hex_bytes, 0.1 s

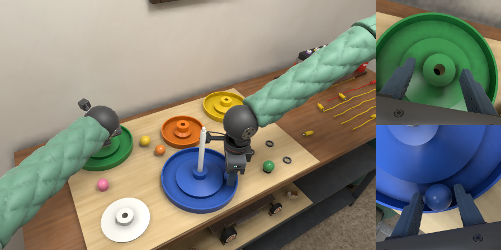R 142 649 503, 0 100 0, 2 0 100, 43. L -266 626 624, -29 79 54, 88 0 48, 62. Camera 686, 2 67 74, 100 -3 0

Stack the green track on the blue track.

7FF8018008008008009C27FF8018258008008006EE
